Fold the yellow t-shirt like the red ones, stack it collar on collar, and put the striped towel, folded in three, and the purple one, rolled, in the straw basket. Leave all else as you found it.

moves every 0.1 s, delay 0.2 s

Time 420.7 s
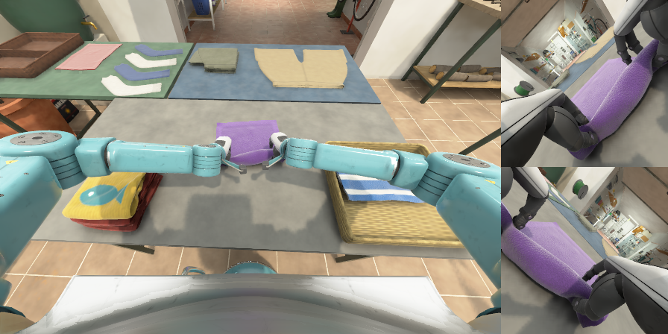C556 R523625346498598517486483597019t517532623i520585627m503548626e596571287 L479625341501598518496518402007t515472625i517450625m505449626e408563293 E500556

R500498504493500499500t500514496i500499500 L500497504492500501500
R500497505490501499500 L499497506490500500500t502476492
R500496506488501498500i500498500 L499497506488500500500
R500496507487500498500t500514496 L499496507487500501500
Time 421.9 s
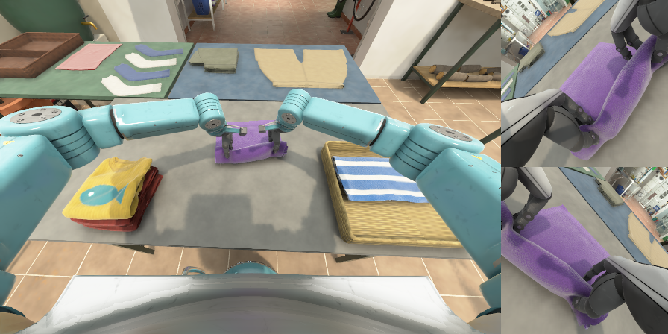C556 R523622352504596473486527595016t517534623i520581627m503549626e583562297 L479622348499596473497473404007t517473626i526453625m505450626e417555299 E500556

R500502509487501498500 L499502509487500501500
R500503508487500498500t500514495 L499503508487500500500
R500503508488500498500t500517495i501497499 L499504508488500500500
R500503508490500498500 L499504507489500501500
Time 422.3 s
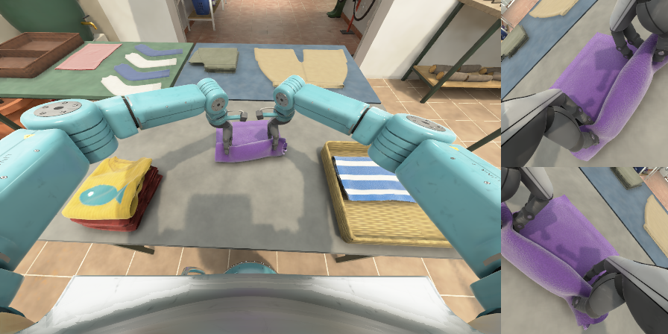C556 R522622355506589455488546588016t517534623i520581627m503549626e571560301 L479622351498589454497454411007t516473626i524453625m505450625e426554302 E500556

R500503507492501499500 L500502506491501501500
R501502504495501499500t500517494i500499499e447487497 L500502504493501501500
R502501501497500499500e460488494 L499502503495500500500
R502501499499500499500i500499500e479495496 L499502502497500500500
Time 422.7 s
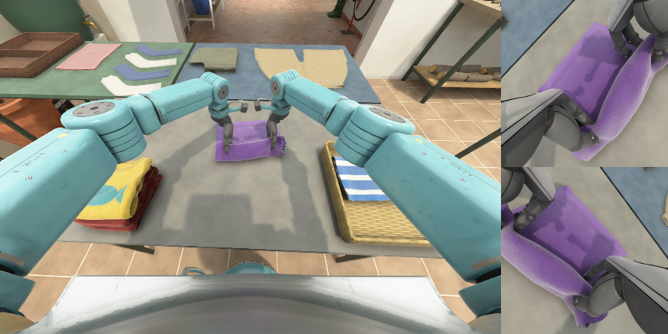C556 R522623357508580441488559580013t517536624i521578626m503550626e552556302 L479623353498580440497440420007t516473626i524453624m505451625e439555303 E500556

R502501500 L499501502498500500500
hold
hold
hold
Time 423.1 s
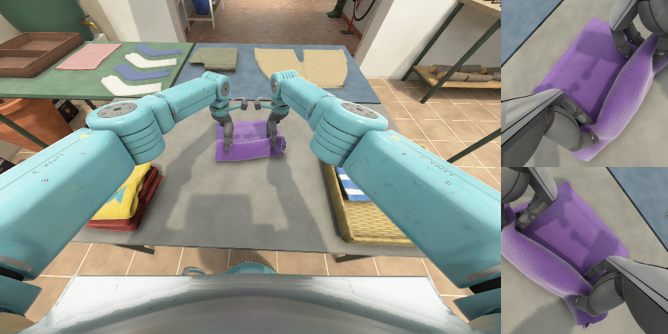C556 R522623357509579439489562578012t517536624i521577625m503550626e541553300 L479623354498577436497436423007t516473626i524453624m505451625e447555302 E500556

Rt500520492i500497499m502489494e515504503 L499501499t502470490i495514494m500508497
R501500497t502531485i499488498m503485492 L500501497t504458482i494521488m500511494
R501500494t503534482i499486497m503484491 L500501495499500501500t505455479i494523486m500513493
R502501493t503533483 L500502494i495523486m500512493
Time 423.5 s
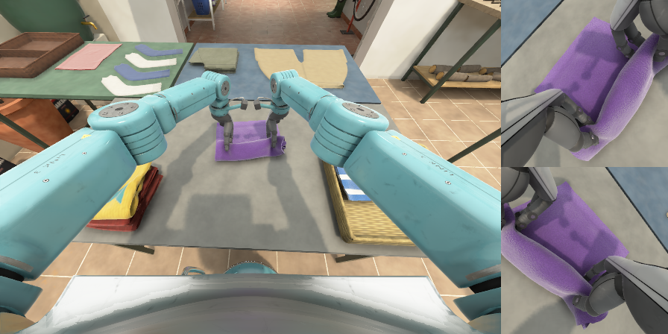C556 R522623357509579439489561578011t517536624i521576625m502550626e543554301 L479623354498577436497436423006t516473626i523453624m505451625e447555303 E500556

R502502491499501500500t502531483 L499503492498500500500i495525486
R501502490498501500500i500494499m502482490 L500504490
R501502492497501500500t501530483 L500504490498500500500
R501502494t501530483 L499504492t505455479m500513493
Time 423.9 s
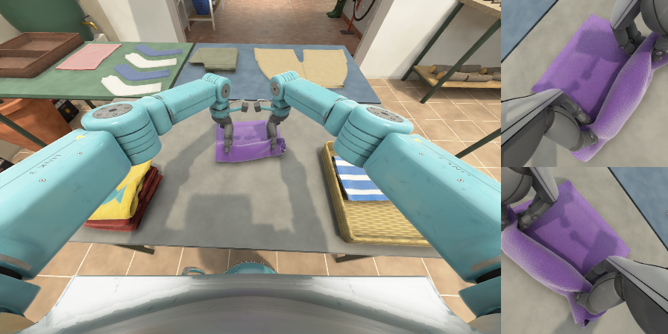C556 R522623354509579439489561578002t519542622i520567624m504552627e555557302 L479624352497576435498435424005t515472625i521452625m505451625e444556303 E500556

R501502495498500499500t501531483i500493498 L499503495
R502502497 L500502497499500500500
R501502498 L500501498
R501501499
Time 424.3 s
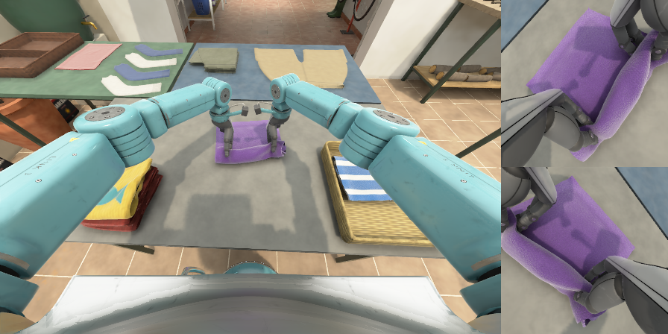C556 R522624351509577437489564576002t519542622i520567624m504552627e557558302 L479625348497575434498434425005t515472625i521453625m505452625e440557302 E500556

hold
hold
R501498503504501500500t500527486i500494498m502484491 L499497501504500500500t505459482i497521488m500510494
R501497506509501501500t498509495i500498500m501499496 L499495502509500500500t502476492i499503498m499496499
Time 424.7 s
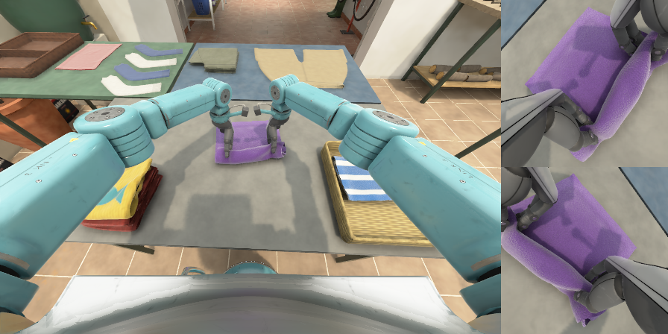C556 R522624351509577437489564576002t519543623i520567624m503552628e557558302 L479626348497575434498433425005t515472625i521453625m505452625e440557302 E500556

R501497506510500501500t496487501i501503501m501514498 L499495504510500500500t501498498i500483501m499484500
R501498506509500501500t496478502i501505501m501516498 L499496505509500499500t500507499i500478501m499478501
R500498506509500502500t495475502m501516498 L499497506509500499500t500511500i499478500m499480500
R499498506509500502500t497481501m501512499 L500497506509500500500t500511500i499482498e489494500
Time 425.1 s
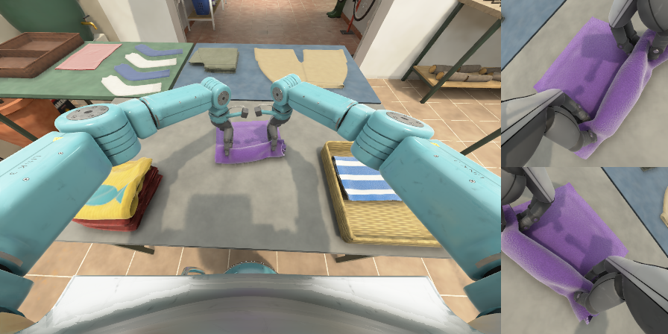C556 R523624353508583446488555583010t518539622i521569625m504560626e564559302 L479624349498582442498442418012t515469624i522443626m504442625e434556302 E500556

R499498506509500501500t499494500m501505500 L500497507509500500500t500505500i500494499m500496500
R500498507509500501500t500501500 L500497507509500499500t500501500i500501500
R500498507508500501500m500499500 L499498507508500499500t500499500m500502500
R499498507508500502500 L500497507508500500500
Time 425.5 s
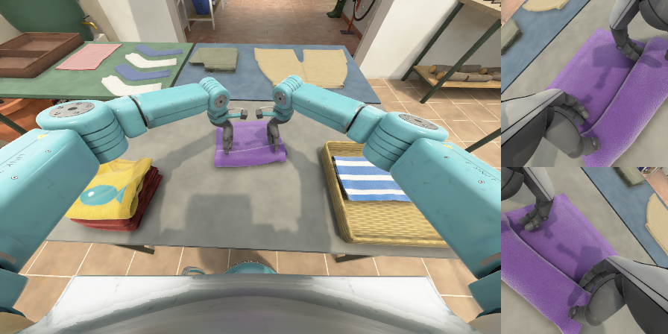C556 R522623357507590457488543589040t515518624i521572625m505574625e570560301 L478624353498589454497454411040t515480624i521424625m504426625e429554302 E500556

R500498506509500502500 L500497507509500500500
R500498505509500501500 L500498507509500500500
R500498505509500501500 L499498506509500499500
R499499504508500501500 L499498505508500499500
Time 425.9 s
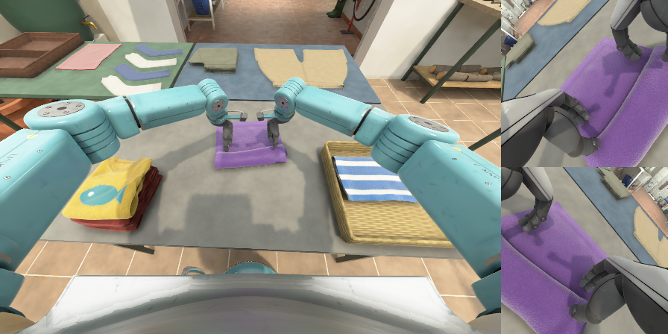C556 R522622360504595469487531594036t515521624i521572625m505573625e574560300 L478623356498594465497465406037t515479624i521428626m504428625e425554302 E500556

R500499504506500501500 L500499504506500500500
R500499504503500501500 L500499504504500500500
R500499503 L500499503
hold
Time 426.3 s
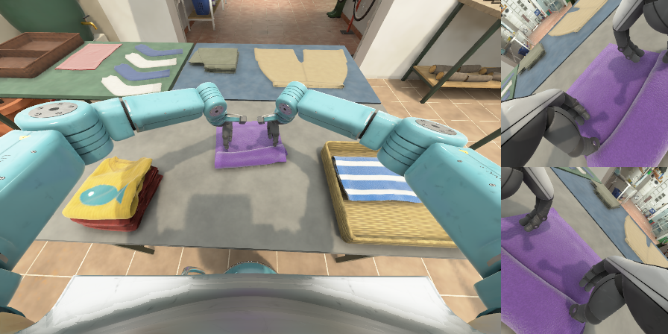C556 R522622362503598479486521597036t515521624i521572625m505573625e578561299 L478622359499597475497475403036t515479624i521428626m504428625e422554301 E500556

hold
hold
R500501496498500500500t500493500i500507500m500506500 L500501496497500500500t500506500i500494500m500494500
R500502492495500499500t500488500i500512500m500512500 L501501492495500500500t500511500i500489500m500488500
R501503491493500499500t500486500i500514500m500514500 L501501491494500500500t500514500i500486500m500486500
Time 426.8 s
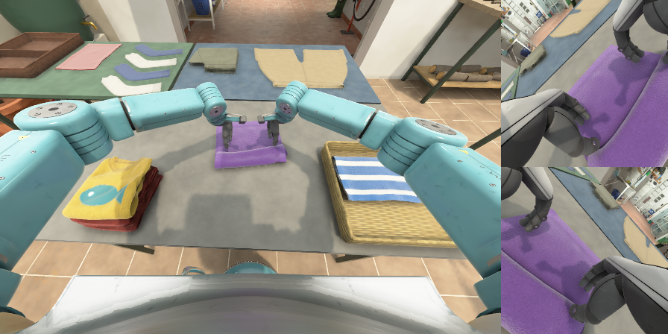C556 R522622363503598479486521597036t515521624i521572625m505573625e577561299 L478622359499597476497476403036t515479624i521428626m504428625e422554301 E500556

R500503493492500499500 L501501491493501500500
R500503493491500499500 L500501491493500501500
R500503493492500498500 L501501491494500501500
R500503492493500499500e495496502 L501502489495500500500
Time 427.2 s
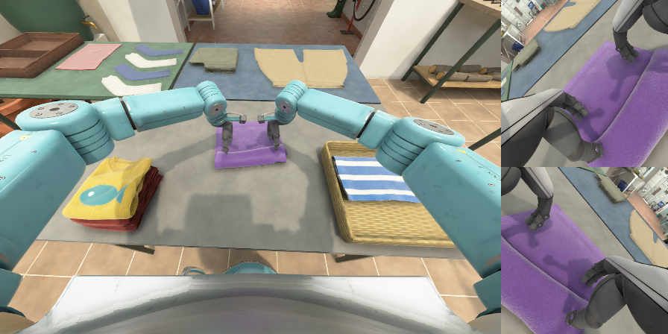C556 R522623359504595470487530594062t515508624i521586625m504586625e576561299 L478622355499595468496468405062t515491624i521414626m504414625e423554301 E500556

R500502490495500499500 L501503487496500500500
R501501489497500500500 L500504486496500500500
R501500488499500500500 L500504486496500500500e496499499
R501499488 L501502488
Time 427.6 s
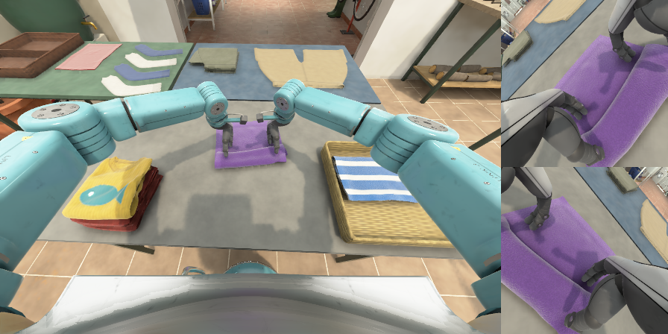C556 R522624355506592461487540591065t515507624i521587625m504587625e574560300 L479623351498592461497461408065t515493624i521413626m504413625e423554301 E500556

R501499489 L501500490
R500500490 L500500491
R500500491501500500500 L500500493
R501500491 L500500493
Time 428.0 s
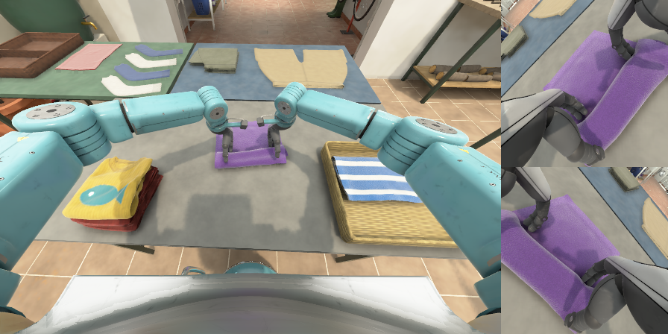C556 R523624350506592460487540591066t515507624i521587625m504588625e578561299 L479624345498591458497458409065t515493624i521413626m504413625e421554301 E500556

R501500491 L501500493
R500500491 L501500493501500500500
R500500491500500500500 L500500493
R500500490501500500500 L500500493
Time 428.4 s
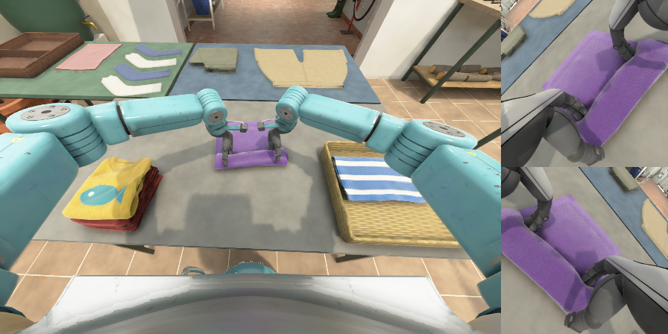C556 R523624346506592461487539591066t515507624i521587625m504588625e581561298 L479624342498591458497458409066t515493624i521413626m504413625e419554300 E500556

R501501490 L500500493
R501501491 L501500494
R500500491500500501500 L501500494
R500500491 L500500493
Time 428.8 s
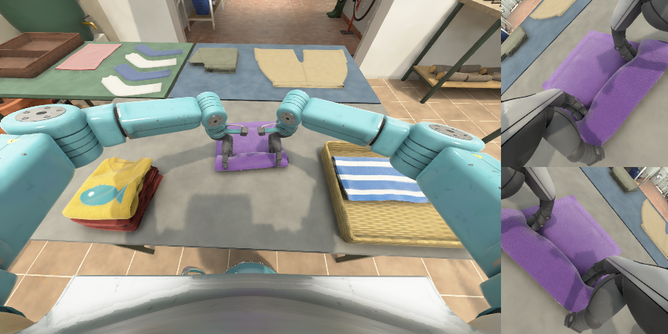C556 R523624342506592462487538592066t515507624i521587625m504588625e585562297 L479624339498591459497459409066t515493624i521413626m504413625e417554299 E500556

R501500492501500500500 L500500493
R500500495
R500500498 L500500499
hold
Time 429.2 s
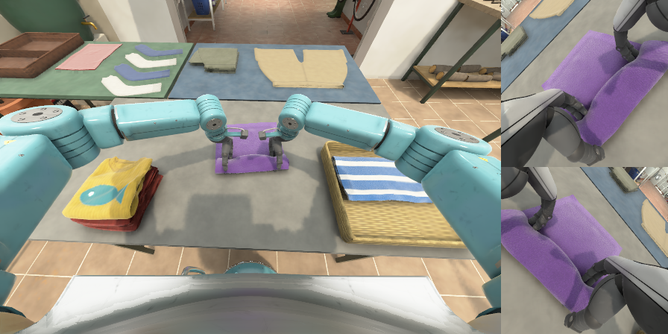C556 R523624339505593463487538592066t515507624i521587625m504588625e587563296 L479624337498591459497459409066t515493624i521413626m504413625e416555299 E500556

hold
R500500499501500500500 L500500499502500500500
R500500499503500501500 L500501499505500500500
R500501498506500501500 L500502498508500500500
R500502498509500501500 L500502497510500500500
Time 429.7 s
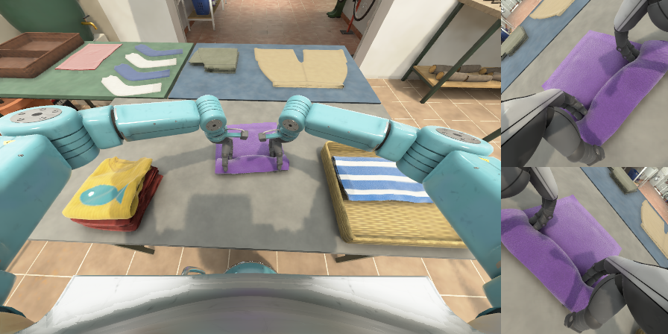C556 R523624338505593464487537592066t515507624i521587625m504588625e587563295 L479624336498592460497460408066t515493624i521413626m504413625e416555299 E500556

R500504498512500502500 L500503497513500499500e490500496
R501504498513500502500 L499503497515500499500
R500504497514500502500 L500503496516500499500
R500504496515500502500e511506492 L500504496516500499500
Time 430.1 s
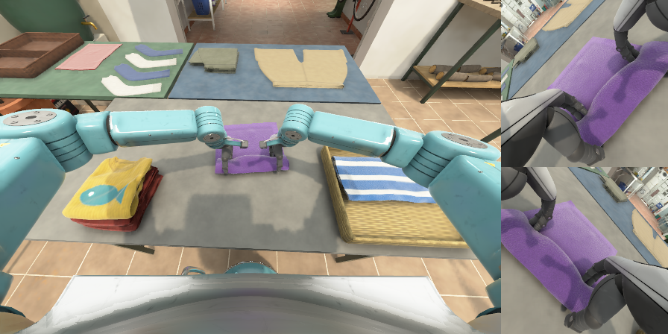C556 R523625338503597475487525596066t515507624i521587625m504588625e591564293 L479625336499597474497474404066t515493624i521413626m504413625e412555297 E500556

R500504497516500502500 L500505496516500500500
R501504497515500502500 L500505497516500500500
R500504497514500502500 L500504497515500499500
R500504497512500502500 L500503497513500499500
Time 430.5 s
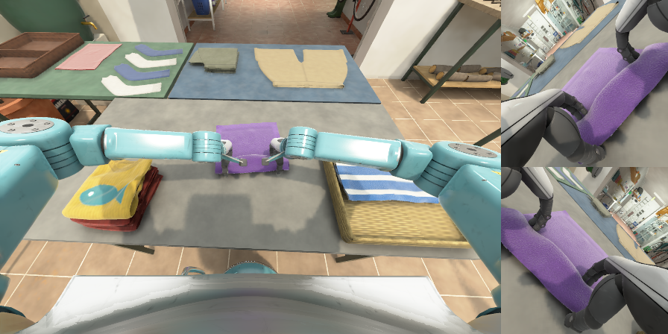C556 R523626338501600497486503599066t515507624i521587625m504588625e596567289 L479626335500600497496497400066t515493624i521413626m504413625e409558295 E500556

R500503498509500501500 L500503498509500500500
R500502499506500501500 L500502500505500500500
L500501500502500500500e501499500
L500500500501500500500e501497501
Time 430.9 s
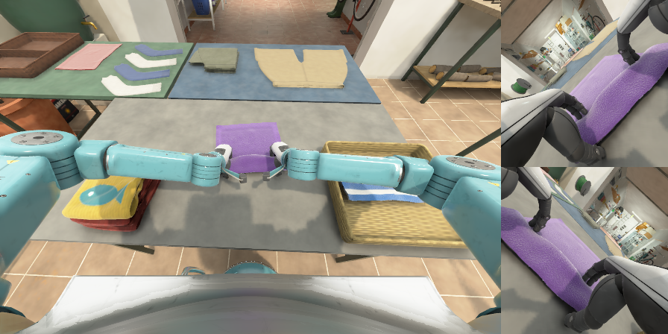C556 R523628337498599515486485598066t515507624i521587625m504588625e598572285 L479628335501599516497516401066t515493624i521413626m504413625e408563293 E500556

hold
L500501500
hold
R500500500501500500500t500507500i500493500m500495500 Lt500493500i500504500m500506500
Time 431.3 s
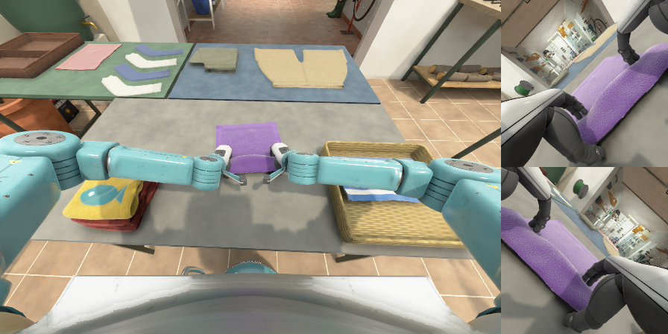C556 R523628337497598517487483598066t515507624i521587625m504588625e598572285 L479628335501598518497518402066t515493624i521413626m504413625e408563293 E500556

Rt500513500i500488500m500489500 L500500500501500500500t500487500i500510500m500511500
R501500501502500500500t500513500i500487500m500488500 L500500501502500500500t500487500i500511500m500512500
R501500501502500500500t500512500i500488500m500488500 L500500501502500500500t500488500i500511500m500512500
R500501501502500500500t500504500i500497500m500499500 L500501501502500500500t500501500i500501500m500501500
